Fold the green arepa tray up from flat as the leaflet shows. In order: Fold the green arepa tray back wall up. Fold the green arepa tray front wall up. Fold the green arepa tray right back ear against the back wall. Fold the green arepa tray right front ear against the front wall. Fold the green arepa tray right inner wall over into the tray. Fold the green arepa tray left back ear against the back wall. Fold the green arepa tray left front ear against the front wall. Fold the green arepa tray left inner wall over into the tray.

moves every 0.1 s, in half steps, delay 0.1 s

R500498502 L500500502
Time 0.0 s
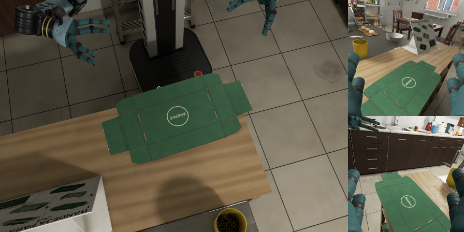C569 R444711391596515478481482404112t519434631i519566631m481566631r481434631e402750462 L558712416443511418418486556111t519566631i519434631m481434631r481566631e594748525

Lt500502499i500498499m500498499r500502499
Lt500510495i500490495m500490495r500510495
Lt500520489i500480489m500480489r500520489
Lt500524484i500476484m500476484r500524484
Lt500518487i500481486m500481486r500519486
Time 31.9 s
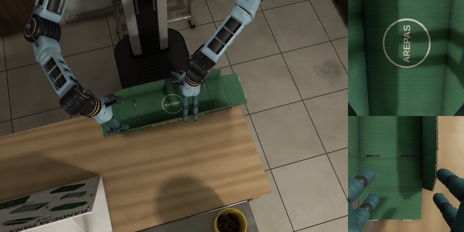C569 R452768353542590512526500404075t519454631i519546631m481546631r481454631e391728413 L508778377475597495474499597111t518594613i519406613m481401609r481594613e562702441

Lm500505505r500501499
Lm500505504r500502498
Lm500505504
hold
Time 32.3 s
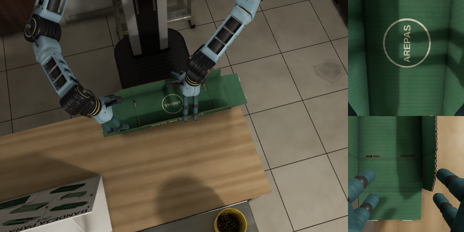C569 R453768353542590512526500404075t519454631i519546631m481546631r481454631e392728413 L508778377476597494474499597111t518594613i519406613m481404611r481594613e562702441

Lm500503502r500501499
Lm500502501
Lm500501500
hold
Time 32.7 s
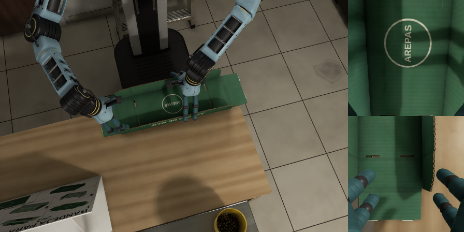C569 R453768353542590512526500404075t519454631i519546631m481546631r481454631e392728413 L508778377476597493474500596111t518594613i519406613m481408614r481595612e563702441

R502512500 L499508506m500499499
R503538493498500502500 L499510506
R504560491 Lm500498498r500499501
R504568491499500504500 L499512504
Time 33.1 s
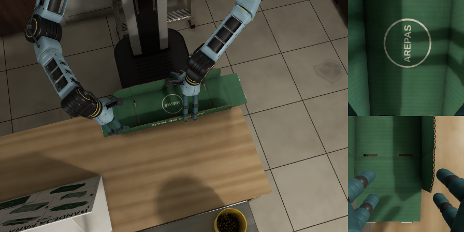C569 R453771352541590511527500404075t519454631i519546631m481546631r481454631e392728413 L508778377476597493474501596111t518594613i519406613m481407614r481596611e563702441

R503560495499500504500 L499512504m500499499r500498502
R502544498 L499514506r500497502
R501528506498502502500 Lr500496503
R500514518e495516513 Lr500496503
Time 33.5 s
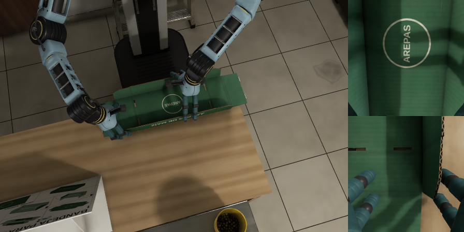C569 R453781351540591511527500404075t519454631i519546631m481546631r481454631e395730413 L507778378476597493474500596111t518594613i519406613m481404611r481596611e563702441

R499506533 Lr500497502
R501502545 L500514502498500502500m500502502
R508500551 Lm500503502
R519500551 Lm500503503
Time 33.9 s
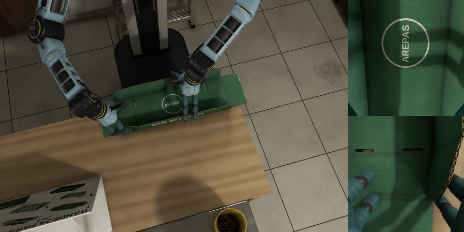C569 R453782357539591510526499403077t519454631i519548631m481546631r481454631e392733416 L507778378476597494474499597111t518594613i519406613m481403611r481594613e563702441

R534500546i500497500 Lm500504503
R548500537
R566500532i500496501
R581500526 Lr500499500
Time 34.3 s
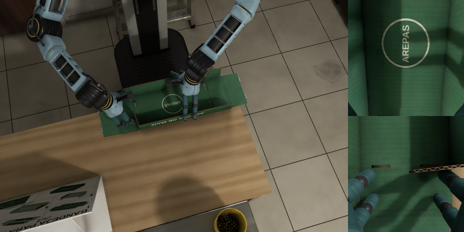C569 R459782364540591510525500403077t519454631i519548631m481546631r481454631e390735419 L507778378476597494474500596111t518594613i519406613m481406613r481594613e563702441

R582500520
R562500514i500499500
R527500505 Lr500500499
R487500498 Lr500501499
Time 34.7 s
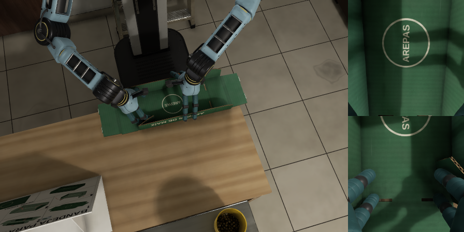C569 R471782367539591510526500403073t519454631i519543632m481546631r481454631e396737417 L508778378476597493474500596111t518594613i519406613m481406613r481593614e563702441

R451500488i500502500
R414500481 Lm500501500
R395500476i500503499e448490517
R387498476i500503499 Lm500500499
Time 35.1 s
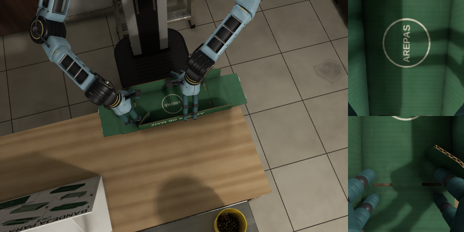C569 R462782365540591510526500403073t519454631i519544632m481546631r481454631e392736418 L508778378476597493474501596111t518594613i519406613m481407614r481595612e563702441

R391500484 Lm500499499
R401500494i500501500
R420500510
R448498527
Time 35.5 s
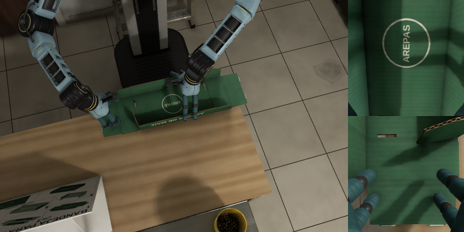C569 R443782363540591510526500403076t519454631i519546631m481546631r481454631e383733422 L507778378476597493474500596111t518594613i519406613m481405612r481596612e563702441

R477500539 Lr500498502
R502500540
R526500536 Lr500497503
R546500527 Lr500496504
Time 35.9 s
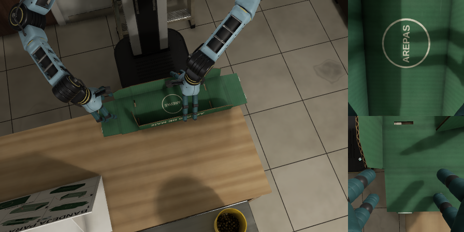C569 R439782369540591510526499403076t519454631i519546631m481546631r481454631e375732426 L507778378476597493474500596111t518594613i519406613m481404612r481597610e563702441

R555500517 Lm500502502r500495505
R551498498 Lr500494505
R541498481 Lm500503503r500493506
R534498467 Lm500504504r500493506
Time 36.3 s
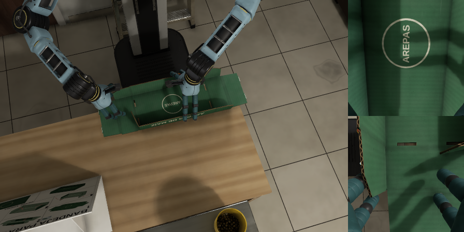C569 R447782371539591510526500403076t519454631i519546631m481546631r481454631e378734425 L507778378476597493474500596111t518594613i519406613m481403610r481596611e563702441

R535500462 Lm500505505r500494505
R542500467 Lm500506505
R553500479
R562500494t500502500 Lm500507506
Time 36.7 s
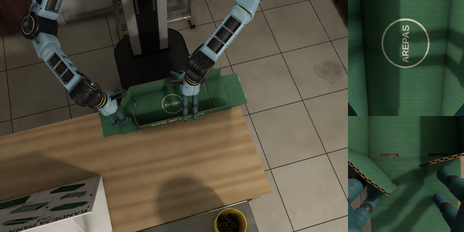C569 R453782365540591511526500404077t518453631i519546631m481546631r481454631e385734421 L507778378476597494474500597111t518594613i519406613m481404611r481594613e563702441

R571500508
R583500518t500502500
R580500522e547516492
R561500518
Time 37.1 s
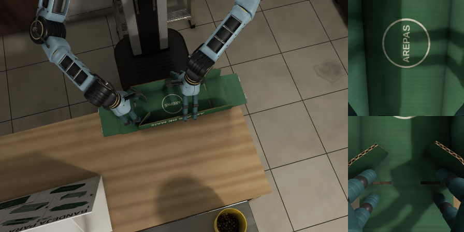C569 R465782366539591511526500403074t518455631i519546631m481546631r481454631e393736417 L507778378476597493474500596111t518594613i519406613m481406613r481594613e563702441

R529500510
R494498501498500500500t501499500 Lr500496503
R464496493496502501500
R438492486492504502500
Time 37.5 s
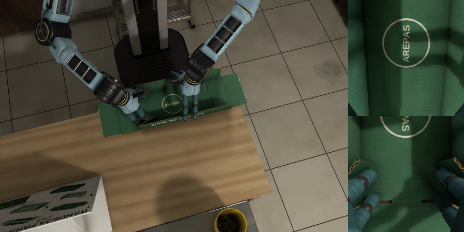C569 R470782367539591510526499403074t519456631i519546631m481546631r481454631e397737417 L508778378476597493474500596111t518594613i519406613m481406613r481594613e563702441

R422490485489508504500 Lm500504503
R416486489485510505500t500498499
R416486497481512506500
R416482507473512508500t499499500 Lr500497502
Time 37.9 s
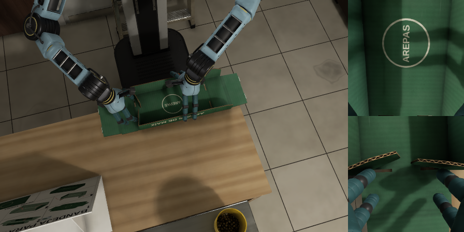C569 R457780365538593501521493403075t519454631i519546631m481546631r481454631e387735420 L508778378476597493474500596111t518594613i519406613m481406613r481594613e563702441

R414484520467514509500t499504500i500497500m500497500r500503500
R408490529465514509500t500509500i500489500m500489500r500511500 Lm500503502
R409500533465514507500t500505493i500495493m500495493r500505493e403446575 Lm500502502r500498502
R418508529463512508500t500506499i500491500m500491500r500509500
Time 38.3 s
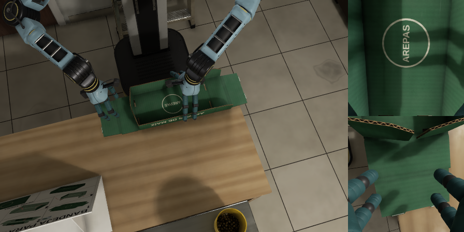C569 R441778367533592480514475404064t519460630i519540631m481540631r481460631e371730430 L507778378476597493474500596111t518594613i519406613m481407614r481593614e563702441

R431522520459512508500t500498497i500503497m500503497r500497497
R446538513457510509500t500502494i500498494m500499494r500502494 Lr500497503
R463548510461508508500t500505498i500492498m500492498r500508498 Lr500496504
R479548508475504505500t500499498i500501496m500501496r500499496 Lr500495505
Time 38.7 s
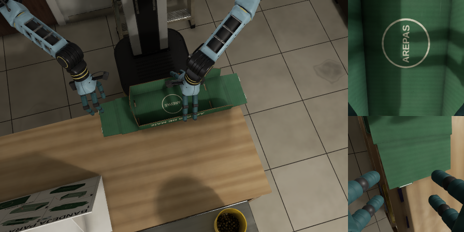C569 R429782370526586456509452412059t519462624i519537626m481538626r481462626e358719441 L507778378476597493474500596111t518594613i519406613m481404611r481597610e563702441

R491542508t500509488i500491486m500491486r500509486 Lm500506505r500494506
R497534507t500510487 Lr500492507
R499528504t500508490i500493490m500493490r500507490
R501518504t500503498i500494497m500494497r500506497 Lm500506505r500491508
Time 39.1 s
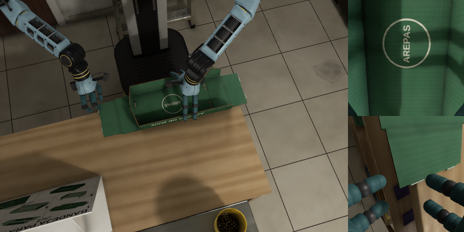C569 R427789371525582449509446416040t519472613i519528614m481528614r481472614e357720444 L507778378476597493474501596111t518594613i519406613m481405612r481597611e563702441

R500512502t500501498i500499498m500499498r500501498 Lm500505504r500492506
Rt500504498i500494497m500494497r500506497
Rt500500498i500501498m500501498r500499498 Lr500493505
Rt500503498i500495497m500495497r500505497
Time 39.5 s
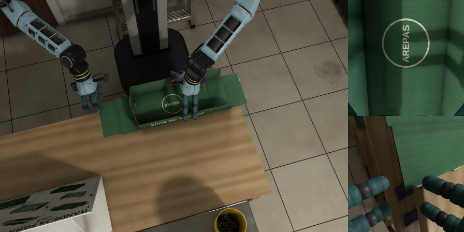C569 R427791371524582449509446416032t519476610i519524611m481524611r481476611e357721444 L507778378476597493474500596111t518594613i519406613m481406613r481592614e563702441

Rt500498500i500503500m500502500r500497500 Lm500504503r500496503
Lr500498502
Rt500498501m500503501r500497501 Lm500503503
Lm500503502r500498502
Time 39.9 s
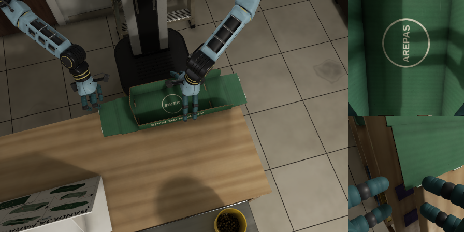C569 R427791371524582449509446416035t519474610i519525610m481525610r481475610e357721444 L508778378476597494474500596111t518594613i519406613m481407614r481593614e562702441

hold
Lr500496504
Lm500503503r500495504
hold
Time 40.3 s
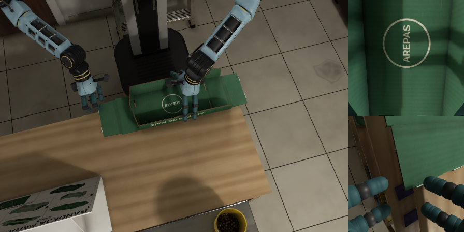C569 R427791371524582449509446416036t519474610i519526610m481526611r481474611e357721444 L507778378476597493474501596111t518594613i519406613m481407614r481596611e563702441

Lm500503502
Lr500494505
R504502497498500500500 Lm500505504
R506508491496502501500 L502516500
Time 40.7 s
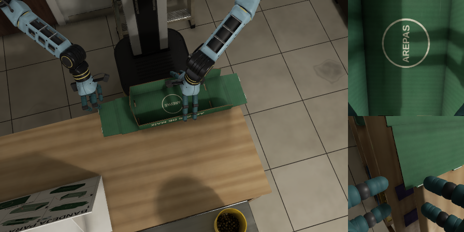C569 R427791371524582449509446416036t519474610i519526610m481526611r481474611e357721444 L507778378476597493474500596111t518594613i519406613m481406613r481594613e563702441

R509512482494504499500 L502516498
R509510472493506497500 L502516498
R509506465497506496500 Lm500502502
R508500468501508494500
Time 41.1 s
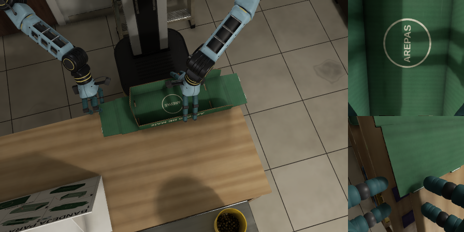C569 R428793367524581446506443418036t519474610i519526610m481526611r481474611e359725444 L508778377476597493474500596111t518594613i519406613m481407614r481594613e562702441

R503494475504512491500 L501516504m500502502
R497484486507520482500 L499516506
R493472497511526475500 L500514508
R493464506514530471500 L500514508m500505505
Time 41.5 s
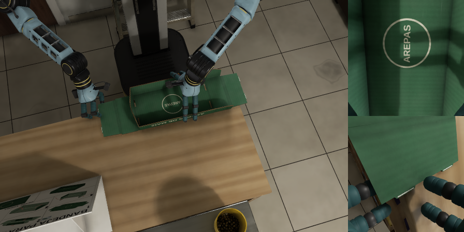C569 R428791363525580446495446416036t519474610i519526610m481526611r481474611e361727443 L508778377476597494474499596111t518594613i519406613m481404611r481594613e562702441

R496460509518530470500 L500514508m500506505
R502458510522530469500 Lm500507506r500496504
R508458511524528469500
R515458511526524468500 Lm500506505
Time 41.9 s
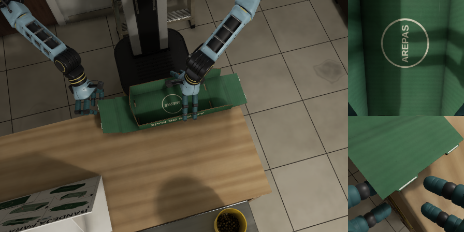C569 R428785365531581450471458414036t519474611i519526610m481526611r481474611e358722444 L507778378476597493474500597111t518594613i519406613m481405612r481596612e563702441

R521458514529522470500 L500514502m500506505r500493506
R530460516531518471500 L500514502
R539464519535516472500 L502514500r500491507
R544470517540512474500
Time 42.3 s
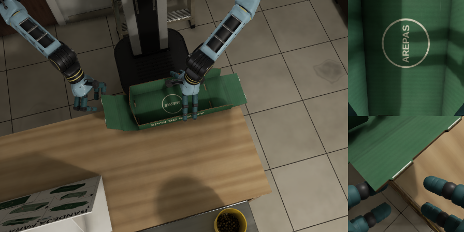C569 R431778368539583460454480413036t519474611i519526610m481526611r481474611e357719443 L507778378476597493474501596111t518594613i519406613m481406613r481595612e563702441

R550474516542506475500 Lr500493505
R556480515540500476500 Lr500495504
R560484514538496476500
R562488514534494479500 Lr500497502
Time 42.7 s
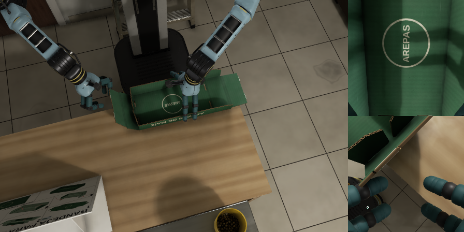C569 R439774371550583478450507414036t519474611i519526610m481526611r481474611e360723440 L507778378476597494474500596111t518594613i519406613m481406613r481592615e562702441

R561488510533496483500
R561482498531500490500 Lm500504504r500497502
R560476484527508494500 Lr500498502
R560474472528514498500
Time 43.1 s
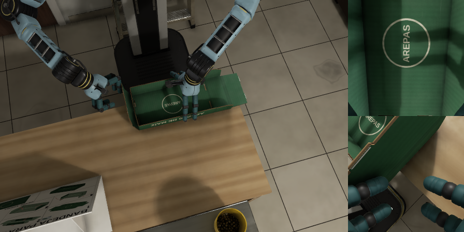C569 R449771372559581494453528417036t519474610i519526610m481526611r481474611e367730435 L508778378476597494474500596111t518594613i519406613m481405612r481593614e562702441

R556478466526520499500 Lr500498502
R553486469529528500500 Lm500508507
R548492474528534498500 Lm500509508
R543496479528536498500 Lm500509508
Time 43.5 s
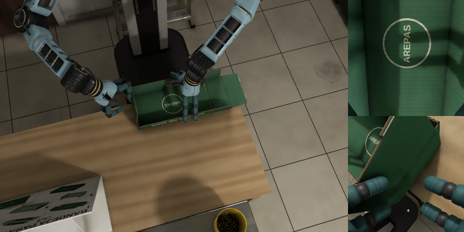C569 R459768367559581501443542429036t519474610i519526610m481526611r481474611e378734426 L508778377476597493474500596111t518594613i519406613m481404611r481596611e562702441

R540500484526538497500 Lm500509507
R534508489524538497500 Lr500495505
R529518494522538498500t500499501e523520501 Lr500494505
R526526497520534496500
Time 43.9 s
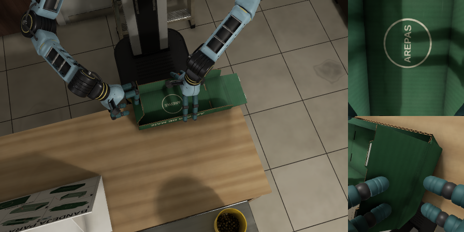C569 R465769364561579500431553451035t519475610i519526610m481526611r481475610e384736423 L508778377476597492474501596111t518594613i519406613m481407614r481596611e563702441

R522532498516532497500r500498501 Lr500493506
R520538498510530498500r500497502 Lm500505504
R516540499506528501500r500496503 Lm500504503
R514538499502524502500
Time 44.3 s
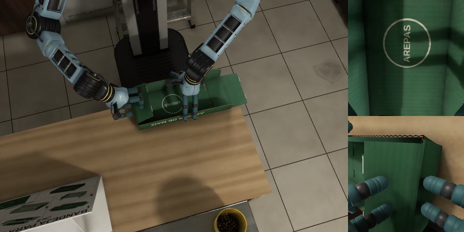C569 R468773363562578496425559470036t519474611i519526610m481526611r481475609e386739424 L508778378476597492474501596111t518594613i519406613m481408614r481594613e563702441

R512534498499520504500 Lm500503503
R511528492492512510500r500497502
R509522486485506517500 Lm500503503
R512516479479502527500
